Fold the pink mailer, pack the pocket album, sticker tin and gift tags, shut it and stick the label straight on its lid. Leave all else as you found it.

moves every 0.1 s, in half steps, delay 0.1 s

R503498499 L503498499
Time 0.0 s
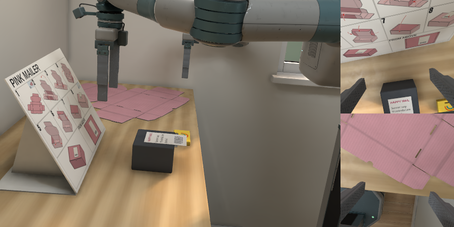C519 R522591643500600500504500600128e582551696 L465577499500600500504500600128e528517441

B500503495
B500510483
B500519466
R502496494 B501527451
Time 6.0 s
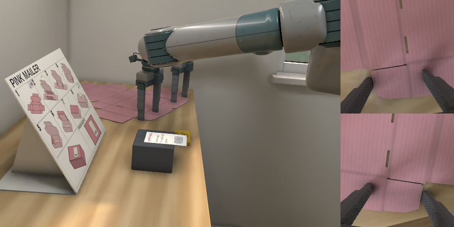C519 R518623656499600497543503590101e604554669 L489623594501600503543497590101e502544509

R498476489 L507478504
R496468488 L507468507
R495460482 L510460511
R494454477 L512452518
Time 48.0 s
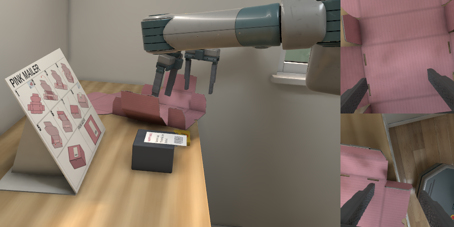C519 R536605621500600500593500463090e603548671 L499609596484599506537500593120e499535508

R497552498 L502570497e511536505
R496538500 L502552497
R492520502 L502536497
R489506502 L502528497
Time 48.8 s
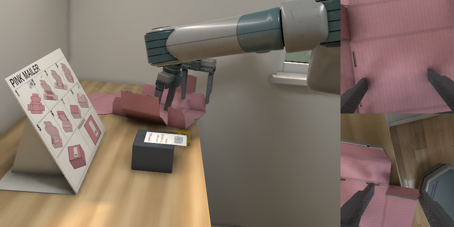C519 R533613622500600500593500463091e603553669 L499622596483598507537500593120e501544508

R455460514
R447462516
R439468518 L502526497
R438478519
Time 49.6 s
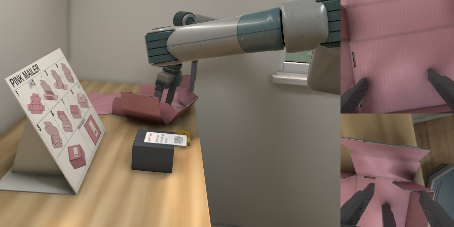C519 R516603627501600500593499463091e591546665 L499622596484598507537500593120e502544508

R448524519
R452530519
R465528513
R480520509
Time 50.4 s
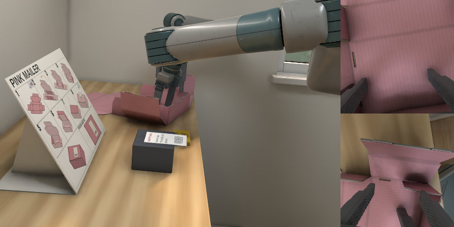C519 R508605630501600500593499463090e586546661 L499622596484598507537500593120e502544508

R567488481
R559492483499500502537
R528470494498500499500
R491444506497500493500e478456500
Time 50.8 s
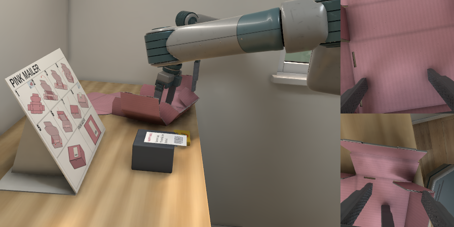C519 R519603627499600500593501463114e593546666 L499622596484598507537500593120e501544508

R447444523496500488500e445440481
R415464533494500484500e417442459
R397490541494500484500e406460439
R392504542494500487500e403472426
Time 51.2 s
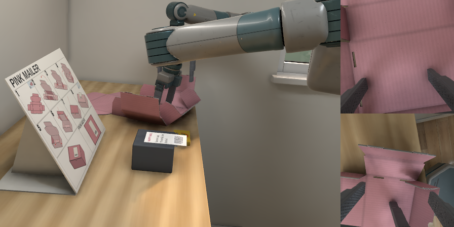C519 R510595631507600497593493463127e586538664 L499622596484598507537500593120e502544508

R399514539497500491500e407480419
R408518536499500494500
R428518527500500496500
R458512518
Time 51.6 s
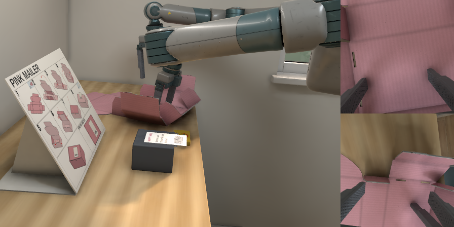C519 R492597638514599493592485463127e570533650 L499622596484598507537500593120e501544508

R483506508
hold
hold
hold
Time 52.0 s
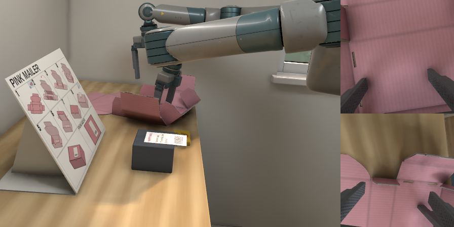C519 R489598640514599494592484463127e564532644 L499622596484598507537500593120e501544508

hold
hold
R497502501
R497504501
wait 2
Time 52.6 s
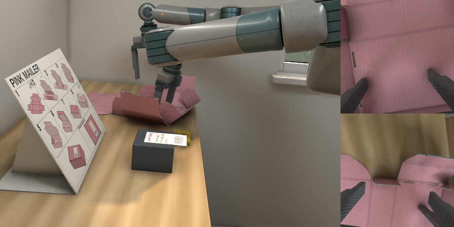C519 R488598640514599494592485463127e564532644 L499622596484598507537500593120e501544508

hold
R503528502499500497500
R506554506
R508570503
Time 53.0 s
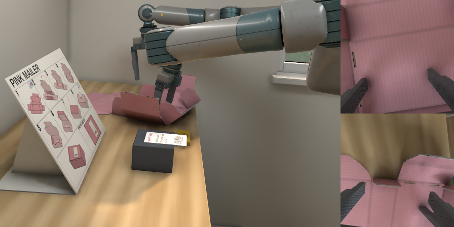C519 R488601640515599494592484463127e564532644 L499622596484598507537500593120e501544508

R509562501
R510542495500500500500
R516524494
R520502491498500496500
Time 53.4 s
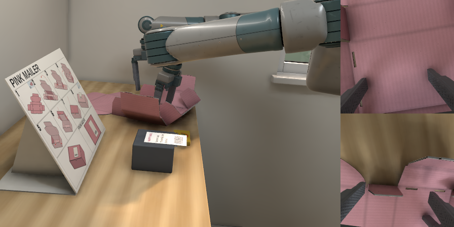C519 R490611640516599494592483463127e564538643 L499622596484598507537500593120e501544508

R524484492497500493500
R528468490495498490500
R536462485496498488500
R544462480495498490500
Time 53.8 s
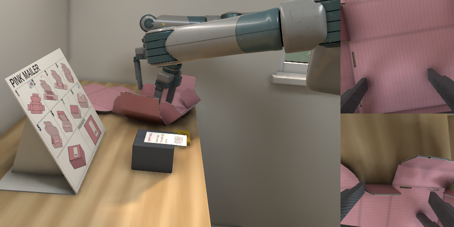C519 R493608639518598493591480464128e566538645 L499622596484598507537500593120e501544508

R552464479
R557472477497496493500
R561482475
R562492473e533494533
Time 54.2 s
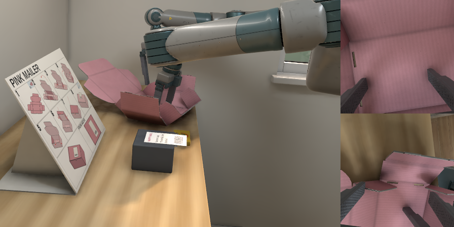C519 R501601636520598493591479465128e571536651 L499622596484598507537500593120e501544508

R562500473497498493500
R560508477497496493500
R555514478
R548518481498498496500
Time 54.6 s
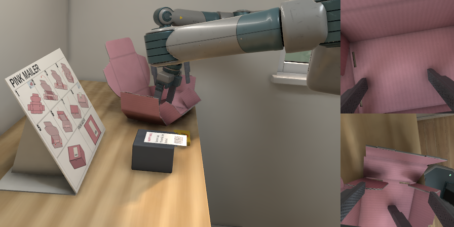C519 R511600632520598493592479467127e578536658 L499622596484598507537500593120e502544508

R541518484498498499500
R532520487501498503500
R523522491502498508500
R514522493506500513500
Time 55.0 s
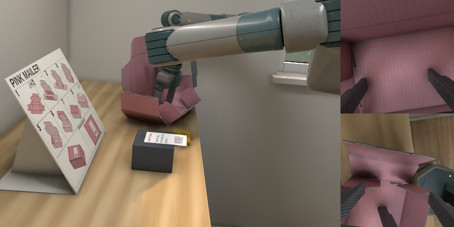C519 R517603629517598494593482468127e584538662 L499622596484598507537500593120e502544508

R508522495505500515500
R500518500503500509500
R492514502499498502492
R485510505499500494500
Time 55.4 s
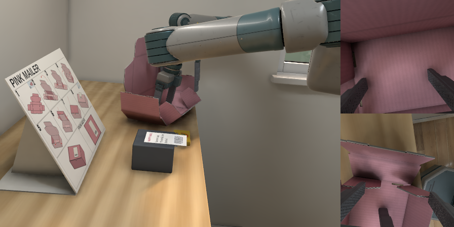C519 R518605629508600497594492467125e589540666 L499622596484598507537500593120e502544508

R481512504497502493486
R479514503497504493500
R479518503499504494488
R479524503499504494500
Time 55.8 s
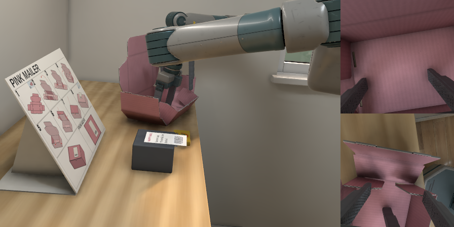C519 R515604630510599496593490466092e587539664 L499622596483598507537500593120e502544508

R481526504500504500500
R481536504503504509500
R482546505507502519472
R491550503506502516500
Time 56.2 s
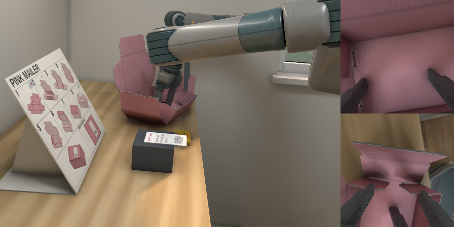C519 R511604631504600498593495463075e586539663 L499622596483598507537500593120e502544509

R500542500503500509487
R506542499
hold
hold
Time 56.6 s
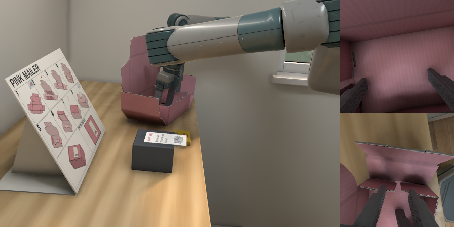C519 R509606631498600501593502463046e588540665 L499622596483598507537500593120e502544508

R506536499498498496496
R503536499
R503532499499496497500
hold
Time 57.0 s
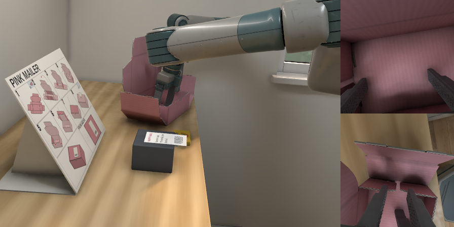C519 R509606631498600500593501463039e588541664 L499622596483598507537500593120e502544508

hold
hold
L503498499499498497460
L504466500499496497460
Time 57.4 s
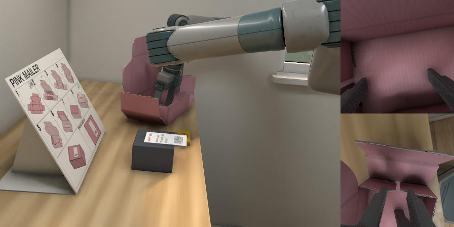C519 R509607631498600500593502464039e588541664 L499622596483598507537500593120e502544508

L502424501500496500460
R504530500 L497386498500498500460e482432495
L489378481499500494460
L480384461499502487460
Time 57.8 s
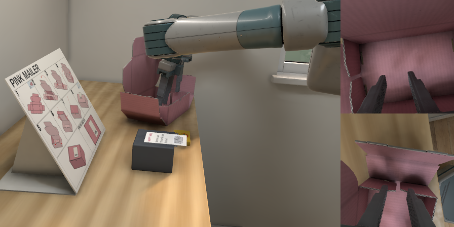C519 R509607631498600500593502464039e588541665 L500609596484598507536500593033e500539508

L466402435499502480467
L458416418499500476500
L450438404502500475500
L450452397505500477500
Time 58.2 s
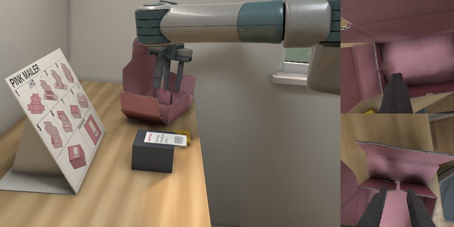C519 R509607631498600500593502464039e588541665 L494592585495600506536496593000e495529498

L452472390511502483500e481498367
L453488384515500488500e489506355
L454498383518500490500e499516347
L457506386521500490500e509524349
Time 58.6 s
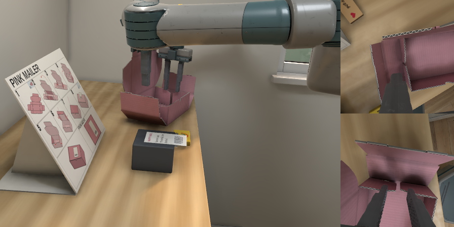C519 R509607631498600500593502464039e588540665 L485587565505599514536485592000e491528475

L462528404526500488500
L471554427532500487500
L488588466535500487500
L501606506535500487500
